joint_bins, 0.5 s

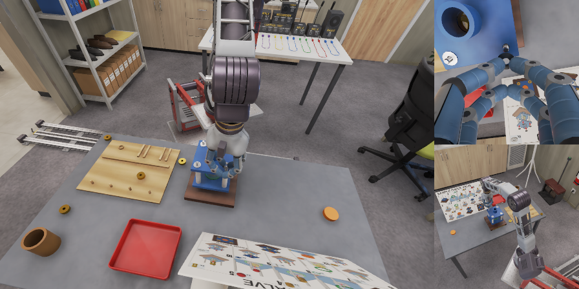R joints 26 19 93 0 68 -71, 800 -235 1001, 0 0 -100, 70 71 0, 4, tips 18 -9 147, 18 11 148, -18 7 146, -18 -5 146. Torso joints 291. Base. Camera 1062 -397 1422, -60 31 -73, 43 90 4

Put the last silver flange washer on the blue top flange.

127 125 135 128 124 129 0 128 128 128 128 128 128 128 128 128 128 128 128 128 128 128 128
